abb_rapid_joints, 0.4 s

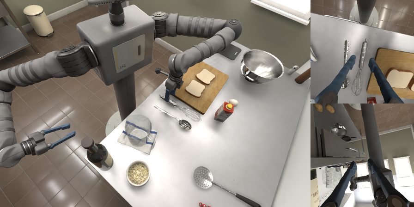R joints 115 129 -128 106 -92 126 -153, 150 -425 14, -4 92 -38, -100 -4 0, 38. L joints 103 37 -99 136 -113 98 -98, 328 104 72, 0 0 -100, -23 97 0, 45. Camera 630 -335 815, -36 39 -85, 64 76 8
T_ROB_R: MoveAbsJ [115.5,129.3,-128.5,106.1,-91.5,126.4,-153.1], vmax, fine, tool0;
T_ROB_R: g_MoveTo 38.0;
T_ROB_L: MoveAbsJ [103.2,36.5,-99.1,136.3,-113.4,98.0,-98.0], vmax, fine, tool0;
T_ROB_L: g_MoveTo 45.0;

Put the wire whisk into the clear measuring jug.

T_ROB_L: MoveAbsJ [99.4,36.4,-103.0,136.6,-118.8,95.2,-96.0], vmax, fine, tool0;
T_ROB_L: g_MoveTo 40.0;
